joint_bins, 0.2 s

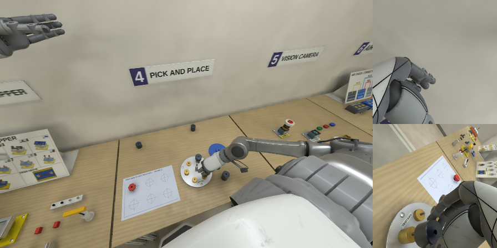R joints -13 71 -25 121 -100 37 110, 329 -286 104, 26 -5 -96, 13 99 -1, 32, tips 14 25 134, 26 74 136, 7 72 135, -11 46 60. L joints 58 47 -20 109 76 -37 99, 695 76 712, -6 -99 9, -100 6 1, 104, tips 9 10 133, 25 -112 135, 7 -113 135, -11 -113 131. Torso joints 899. Camera 126 -41 760, 61 -35 -71, -49 -87 0

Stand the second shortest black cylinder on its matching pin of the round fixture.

132 123 123 123 130 131 118 44 128 128 128 128 128 128 128 128 128 128 128 128 128 128 128 128 128 128 128 255 128 128 128 128 128 128 128 128 128 128 128 128 128
